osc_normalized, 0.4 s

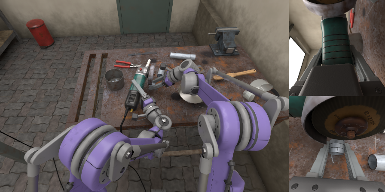R 581 -85 20, 26 65 -72, 94 -34 3, 35. L 511 12 96, 89 45 1, 0 3 -100, 60. Camera 33 -5 665, 59 -4 -80, -7 -100 0

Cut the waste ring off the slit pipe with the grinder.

[0.000, 0.000, 0.000, 0.000, 0.000, 0.000, 0.37, -0.005, 0.002, -0.054, -0.034, 0.005, 0.001, -0.26]
